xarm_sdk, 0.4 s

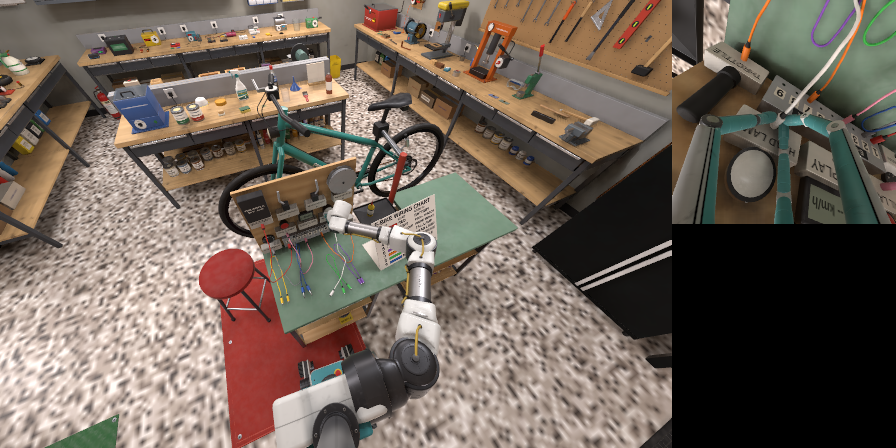R 752 -214 154, 48 8 -87, -16 99 0, 4, tips 0 -18 197, 4 2 200, -3 2 199. Base. Camera 10 -31 1166, 57 -17 -80, -30 -95 -1
arm.set_servo_cartesian([751.6, -214.4, 154.1, 179.9, 29.3, -171.1])
arm.set_gripper_position(20)
arm.move_thumb(0.0, -17.8, 197.5)
arm.move_index(3.7, 1.7, 199.6)
arm.move_middle(-3.2, 1.6, 199.4)
base.move(0.0, 0.0, 0.0)

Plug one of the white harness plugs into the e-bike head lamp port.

arm.set_servo_cartesian([754.2, -212.5, 154.0, 179.8, 29.6, -170.9])
arm.set_gripper_position(213)
arm.move_thumb(0.0, 9.2, 187.5)
arm.move_index(-33.4, -19.2, 176.7)
arm.move_middle(32.7, -19.4, 176.4)
base.move(0.1, 0.0, 0.0)
